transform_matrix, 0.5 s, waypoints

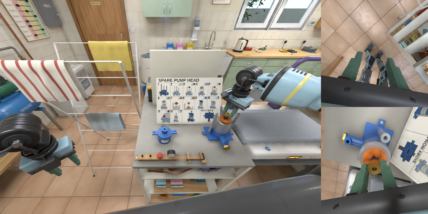R 463 -423 171, 0 0 -100, 92 38 0, 25. L 318 298 141, 1 -1 -100, 48 -88 1, 48. Base. Head -8 40. Camera 103 -12 567, 76 -11 -64, -15 -99 0
right matrix: -0.380 0.925 0.002 0.463 0.925 0.380 0.001 -0.423 0.000 0.002 -1.000 0.171; gripper: 0.025
left matrix: 0.878 0.479 0.006 0.318 0.479 -0.878 -0.007 0.298 0.002 0.009 -1.000 0.141; gripper: 0.048
base: 0.000 0.000 0.000
head: -0.148 0.699

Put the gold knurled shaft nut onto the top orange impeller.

right matrix: 0.707 0.708 0.001 0.464 0.708 -0.707 0.000 -0.423 0.000 0.001 -1.000 0.169; gripper: 0.019
left matrix: 0.878 0.478 0.006 0.319 0.478 -0.878 -0.008 0.297 0.001 0.010 -1.000 0.141
